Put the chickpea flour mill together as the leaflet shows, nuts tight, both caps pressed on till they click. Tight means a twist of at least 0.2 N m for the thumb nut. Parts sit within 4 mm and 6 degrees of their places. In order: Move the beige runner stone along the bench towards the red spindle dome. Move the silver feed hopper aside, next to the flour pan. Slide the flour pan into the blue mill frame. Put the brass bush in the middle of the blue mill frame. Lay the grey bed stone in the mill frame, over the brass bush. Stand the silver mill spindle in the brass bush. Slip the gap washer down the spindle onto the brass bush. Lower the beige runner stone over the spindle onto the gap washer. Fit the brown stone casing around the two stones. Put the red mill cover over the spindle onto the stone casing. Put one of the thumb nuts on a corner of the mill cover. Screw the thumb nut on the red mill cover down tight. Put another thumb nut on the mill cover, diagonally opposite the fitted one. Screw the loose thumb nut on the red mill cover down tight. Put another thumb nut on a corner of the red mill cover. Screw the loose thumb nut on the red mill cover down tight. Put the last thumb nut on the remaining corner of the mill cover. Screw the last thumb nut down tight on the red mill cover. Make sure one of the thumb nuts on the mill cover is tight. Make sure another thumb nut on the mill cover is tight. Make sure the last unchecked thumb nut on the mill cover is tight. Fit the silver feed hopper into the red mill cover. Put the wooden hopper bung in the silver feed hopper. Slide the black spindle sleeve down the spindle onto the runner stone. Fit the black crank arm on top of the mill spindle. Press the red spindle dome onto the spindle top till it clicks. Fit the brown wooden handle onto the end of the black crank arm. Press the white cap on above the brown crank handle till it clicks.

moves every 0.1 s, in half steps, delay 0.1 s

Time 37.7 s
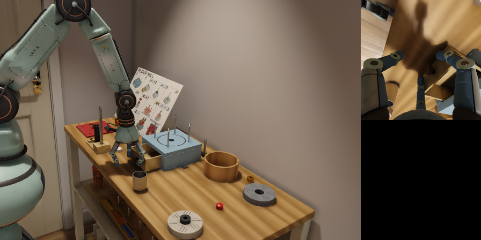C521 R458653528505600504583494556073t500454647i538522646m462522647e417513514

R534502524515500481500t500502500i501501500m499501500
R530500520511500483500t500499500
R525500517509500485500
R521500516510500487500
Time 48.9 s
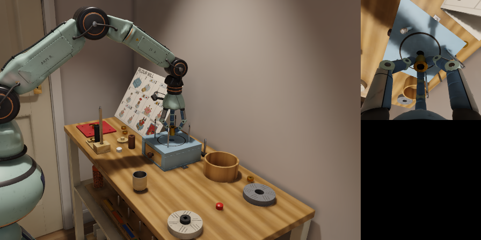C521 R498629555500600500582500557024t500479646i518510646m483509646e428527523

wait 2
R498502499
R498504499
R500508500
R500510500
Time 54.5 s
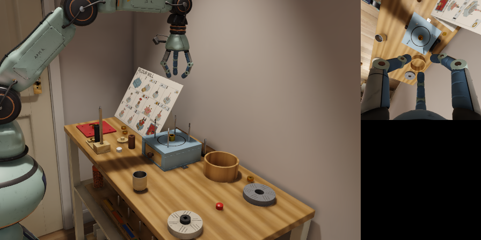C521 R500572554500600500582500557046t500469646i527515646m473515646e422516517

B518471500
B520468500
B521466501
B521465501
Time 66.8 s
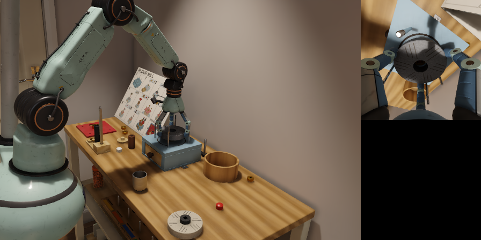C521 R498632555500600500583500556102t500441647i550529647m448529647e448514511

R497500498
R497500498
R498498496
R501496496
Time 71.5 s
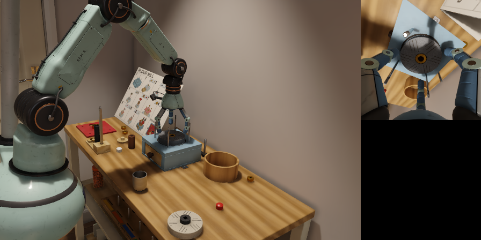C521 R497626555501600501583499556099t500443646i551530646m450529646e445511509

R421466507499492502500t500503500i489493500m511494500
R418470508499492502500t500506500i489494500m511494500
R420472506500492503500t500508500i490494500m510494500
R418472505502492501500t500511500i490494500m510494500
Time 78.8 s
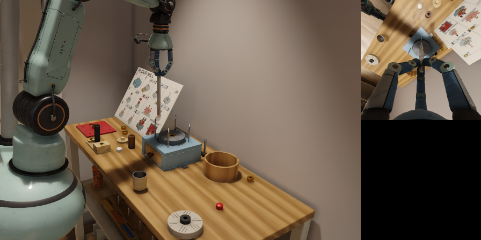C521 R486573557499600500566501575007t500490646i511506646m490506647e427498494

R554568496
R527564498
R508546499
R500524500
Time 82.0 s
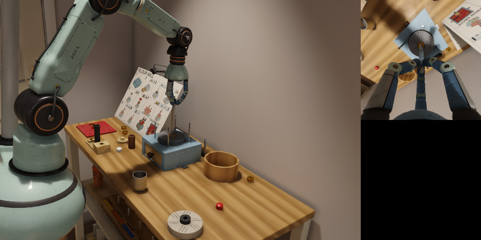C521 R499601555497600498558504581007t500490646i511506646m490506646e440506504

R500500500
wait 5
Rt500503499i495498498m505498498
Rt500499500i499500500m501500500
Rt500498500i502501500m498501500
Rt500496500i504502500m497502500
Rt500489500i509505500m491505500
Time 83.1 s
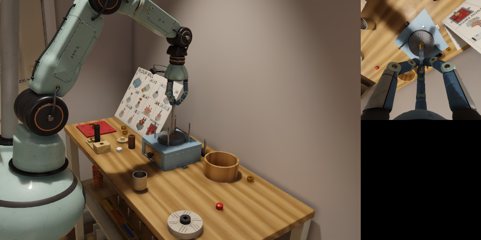C521 R499601555497600498558504581010t500488647i512507647m488507647e440506503

Rt500489500i509505500
Rt500493500i505503500m494503500
Rm498501500
hold
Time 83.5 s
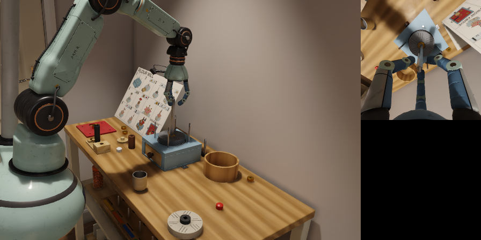C521 R499601555497600498558504581030t500477647i520512646m480512647e440506503

hold
hold
hold
R500490500
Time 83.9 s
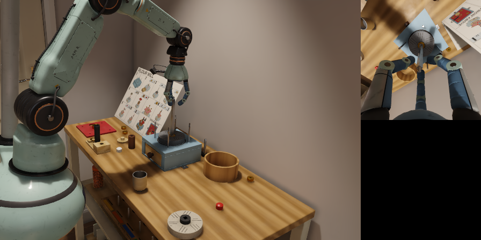C521 R499601555497600498558504581030t500477647i520512646m480512647e440506503

R500478500
R500460500
R500450500
R500456500
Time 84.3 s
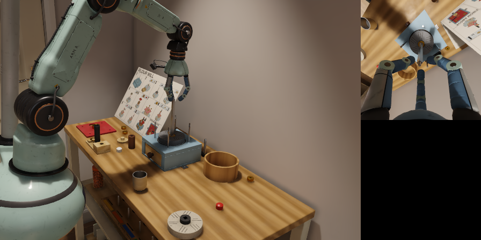C521 R499594555497600498558504581030t500477647i520512646m480512647e439505503

R500470500
R502486501
hold
R500500500
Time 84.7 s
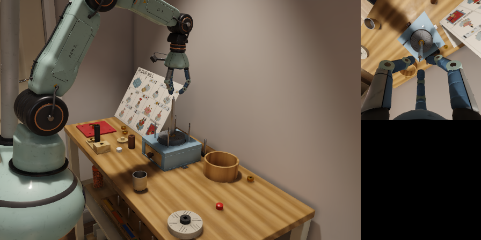C521 R499589555497600498558504581030t500477647i520512646m480512647e438504501

hold
Rt500499500
Rt500491503i507504503m493504503
Rt500472505i524514505m476514505
Rt500459503i537521503m462522502
Rt500453497i540523498m459523497
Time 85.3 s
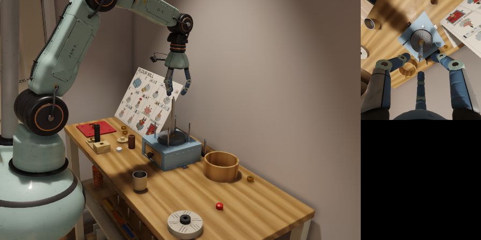C521 R499589555497600498558504581064t500458651i534520651m466520651e438504501

Ri530517495m470517495
Rt500483496
Rt500494498
hold
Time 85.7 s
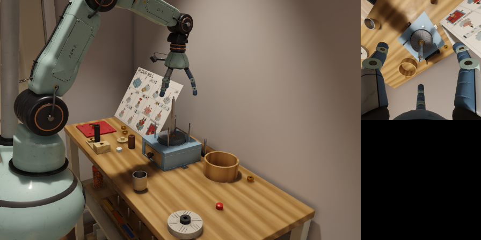C521 R499589555497600498558504581142t500419647i570540647m430540647e438504501

Rt500502500i498499500m502499500
R496490502t500513500i490494500m510494500
R488476503
R459478511t500510499i491495499m508495499
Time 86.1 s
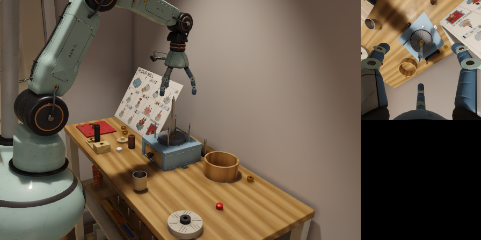C521 R498587556497600498558504581131t500426647i564537648m436537648e437504501

R426490521t500506499i492495499m508496499
R408498528501502498500t500505500i491495500m509495500
R404500527t500505500i490494500m510495500
R401500527500502500500t500506500i490494500m510494500
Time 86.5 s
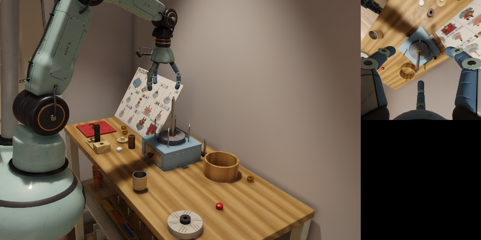C521 R482585560498600498559503581109t500435647i553530647m447531647e430500499

R402498528502502501500t500508500i490494500m509494500
R402498528502502501500t500508500i490494500m510494500
R404500527t500508500i490494496m510494497
R402500528502502501500t500508500i490494492m510494493
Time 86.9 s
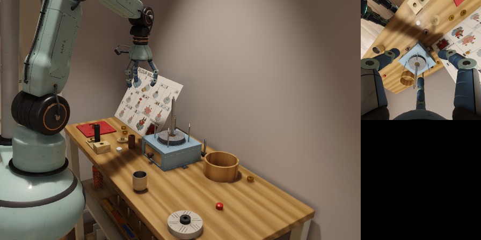C521 R461585567499600498560502580084t500444647i541523647m458524647e422497495

R402500528502502501500t500509500i488494487m510494489
R404500527502502501500t500511497i490495490m510494489
R404502527500502500500t500512492i497498494m508496492
R404510527500502500500t500512489i497498498m503499497
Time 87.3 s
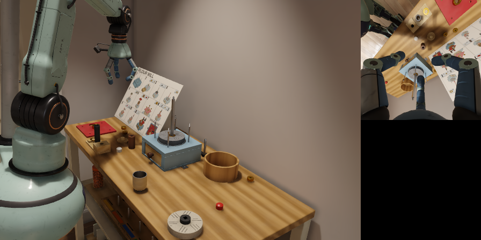C521 R440585573500600499561501579054t500457645i527516634m472516635e417496494

R404520527502502501500t500511489m503499499
R411536527t500507498i497498499m503498499
R422550523t500496504i499499500m501499500
R434570520502502501500t500498501i499500500
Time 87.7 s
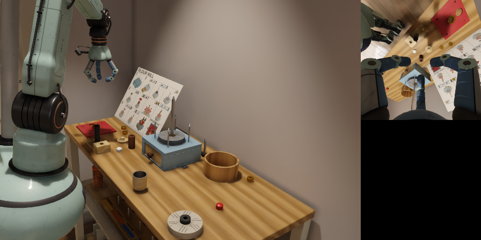C521 R420591579500600499562500578042t500469636i525514632m476514632e414496498

R451584515t500502495
R468594508t500505495
R484598505t500504497
R494600501t500499500i498498499m503499499
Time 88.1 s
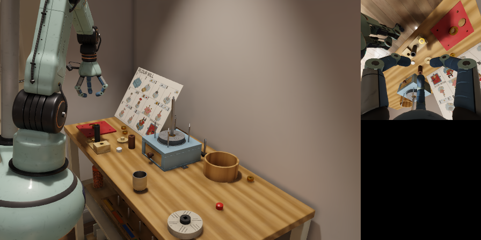C521 R411607582500600500563500578042t500469633i524514633m476514633e412499507

R498600499t500502500i500499500m501500500
R500600500m499500500
R500596500i501501500m499500500
R500576500
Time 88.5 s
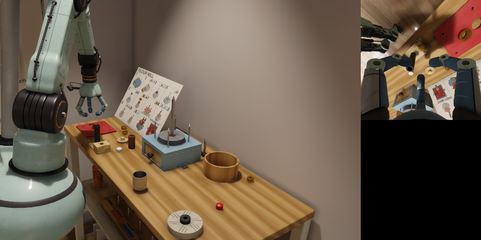C521 R410631582500600499563500578039t500472633i524513632m476514633e413506520

R501548498
R501524498
hold
hold
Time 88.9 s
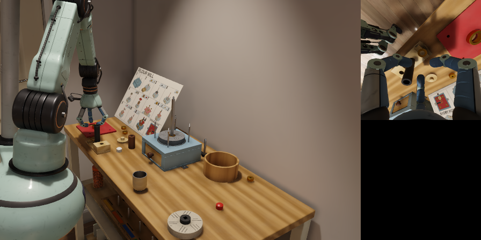C521 R410641582500600500563500578039t500472633i524514632m476514632e413511527

hold
hold
R500514503
R502528504
R502542504
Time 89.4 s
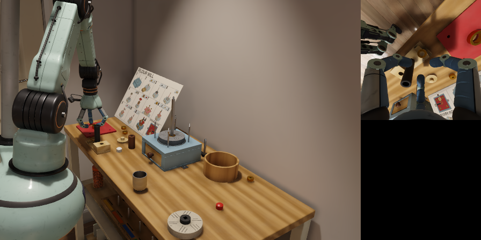C521 R410643582500600500563500578039t500472633i524514632m476514632e413511528

R502548504
R502548504
R500544503
R500538500
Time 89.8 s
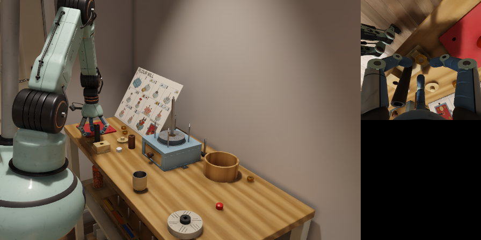C521 R411653583500600500563500578039t500472633i524514632m476514632e414517535

R500530500
R500516500
hold
hold
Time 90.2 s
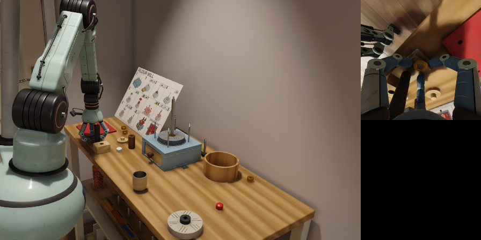C521 R411658583500600500563500578039t500472633i524514632m476514632e414521539

Rt500505500i496498500m504498500
hold
Rt500504500i496498500m504498500
Rt500503500i496498500m504498500
Rt500503500i496498500m504498500
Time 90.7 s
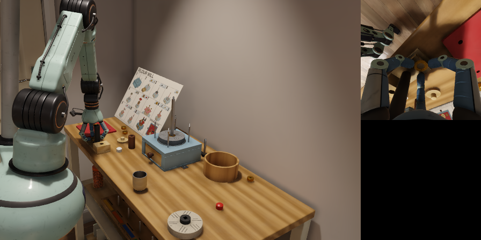C521 R411658583500600500563500578031t500477633i521512632m480512632e414521539

Rt500503500i496497500m504498500
Rt500503500i496497500m504498500
Rt500504500i496497500m504497500
Rt500504500i496498500m504497500
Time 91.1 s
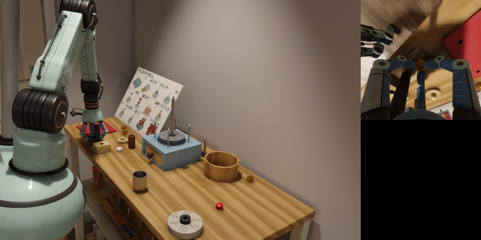C521 R411658583500600500563500578022t500480633i516509632m484509633e414521539

Rt500504500i496498500m504497500
Rt500504500i496498500m504498500
Rt500505500i496498500m505498500
Rt500505500i496498500m505498500
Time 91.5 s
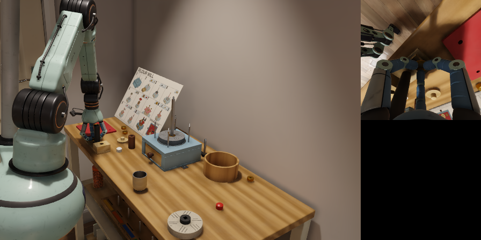C521 R411658583500600500563500578011t500485633i512507632m489506633e414521539

Rt500505500i496497500m504497500
Rt500505500i496497500m504497500
Rt500505500i496497500m504498500
Rt500502498i498499498m503499498
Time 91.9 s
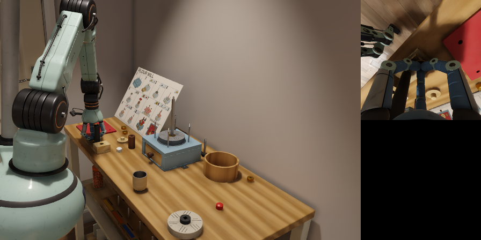C521 R411658583500600500563500578001t500491633i508504633m493504633e414521539

Rt500505497i494497496m506497496
Rt500505496m507496495
Rt500505497
hold
Ri494497496m506496496
Rt500499498i499500497m501500497
Rt500488500i509506499m490506499
Rt500484500i516510499m483510499
Rt500483502i516509501m484509501
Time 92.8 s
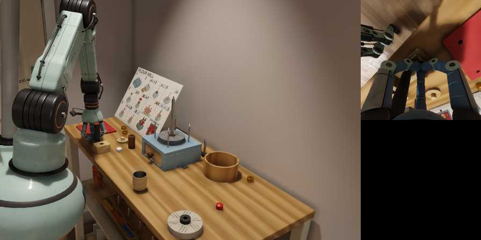C521 R411658583500600500563500578001t500491633i508504632m493504633e414521539

Rt500489501
hold
Rt500498499m498501500
Rt500500499
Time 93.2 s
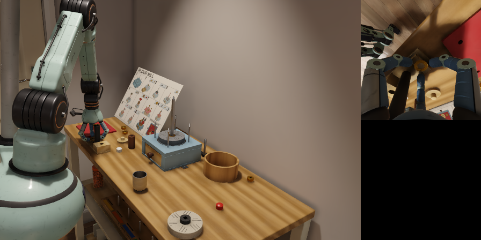C521 R411658583500600500563500578038t500473634i523513633m477513633e414521539

hold
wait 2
R500488500
R500472500
R500446500
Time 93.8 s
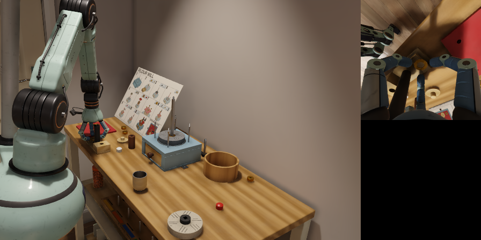C521 R411656583500600500563500578040t500472633i524514633m476514633e414520538

R500424500
R500420500
R500432500
R500472500
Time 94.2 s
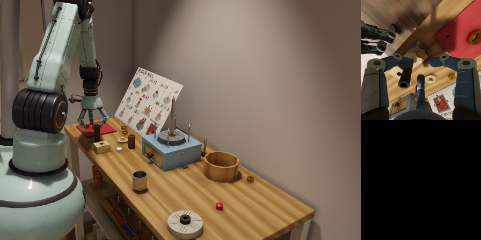C521 R411643583500600500563500578040t500472633i524514633m476514633e414512529

R502508501
R502516501
hold
hold
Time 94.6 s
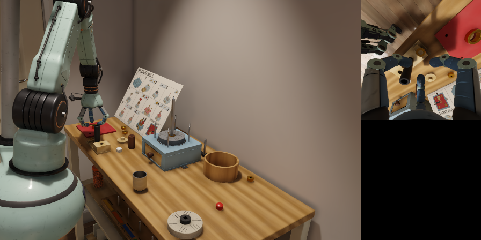C521 R411641583500600500563500578040t500472633i524514633m476514633e414511528

hold
hold
R499514502
R500530500500502500500
R500542500
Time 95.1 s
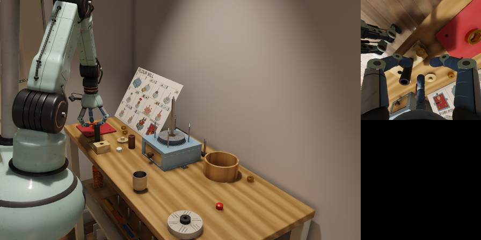C521 R411642583500600500563500578040t500472633i524514633m476514633e414512528

R500550500
R500550500
R500544500
R500538500
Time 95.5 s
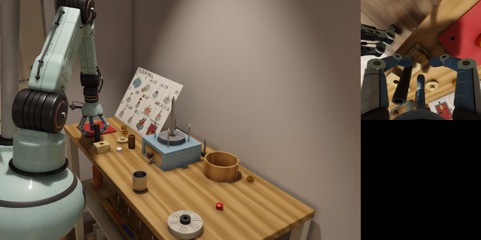C521 R411652583500600500564500577040t500472633i524514633m476514633e414517535

R500530500
R500516500
hold
hold
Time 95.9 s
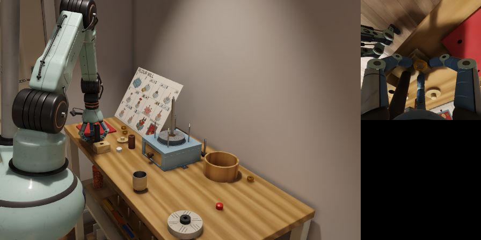C521 R411658583500600500564500577040t500472633i524514633m476514633e414521539

Rt500506500i495497500m505497500
hold
hold
Rt500503500i495497500m505497500
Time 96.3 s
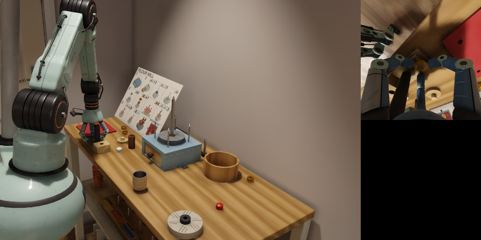C521 R411658583500600500564500577030t500477633i521512633m480512633e414521539

Rt500503500i495497500m505497500
Rt500503500i495497500m505497500
Rt500504500i495497500m505497500
Rt500500498i498499498m502499498
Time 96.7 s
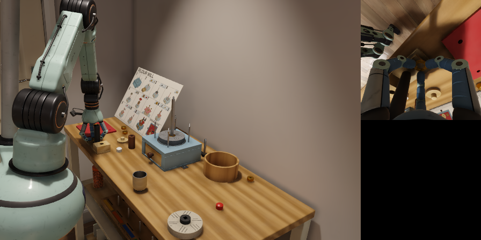C521 R411658583500600500564500577022t500480634i517509634m484509634e414521539

Rt500502497i495497496m505497496
Rt500503497m506497495
Rm505497496
hold
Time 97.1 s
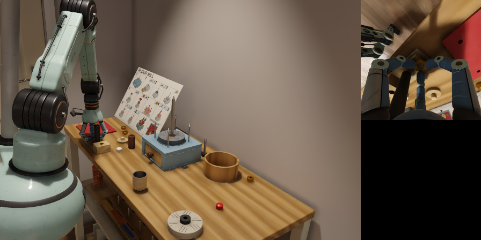C521 R411658583500600500564500577023t500479632i517509633m484509633e414521539

hold
R500484500
R500462500
R500430500
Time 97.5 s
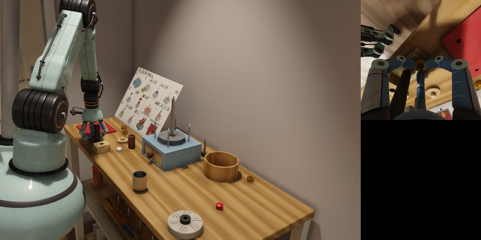C521 R411656583500600500564500577023t500479633i516509633m484509633e414520538

R500404500
R500386500
R500380500
R500378500
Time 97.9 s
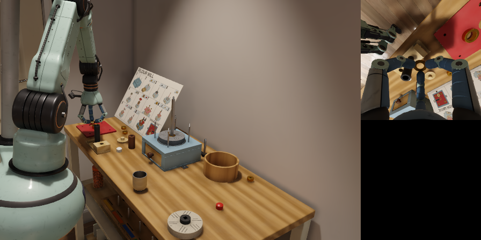C521 R411634583500600501564500577023t500479633i516509633m484509633e413510526

R503378500
R512378497
R525382494
R548394487
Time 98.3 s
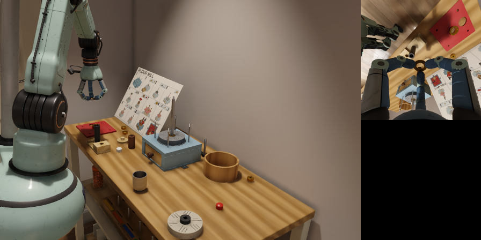C521 R412608582500600501564499577023t500479633i516509633m484509633e413500510

R571406479
R594432474
R608458468
R618480465
